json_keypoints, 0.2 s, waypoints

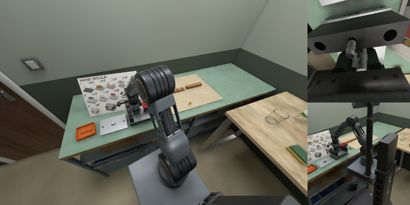R 481 29 88, -1 1 -100, 99 -15 -1, 34. Base. Head -28 48. Camera 10 129 696, 59 -31 -74, -47 -88 0
{"arm": {"points": [482.0, 28.5, 208.0, 454.1, 33.1, 88.3, 507.4, 25.1, 87.7]}, "base": [0.0, 0.0, 0.000], "head": [-0.489, 0.836]}

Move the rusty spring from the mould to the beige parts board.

{"arm": {"points": [481.7, 28.6, 196.9, 454.1, 33.2, 77.2, 507.4, 25.2, 76.7]}}
